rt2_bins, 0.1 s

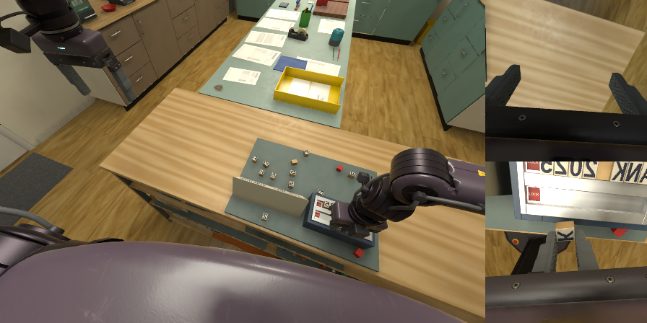R 308 -233 121, 0 1 -100, 0 -100 -1, 21. L 433 397 397, 0 0 -100, 0 100 0, 110. Base. Camera 125 13 662, 55 10 -83, 19 -98 0

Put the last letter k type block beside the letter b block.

0 130 116 128 127 127 166 228 128 128 128 128 128 128 0 128 128 128
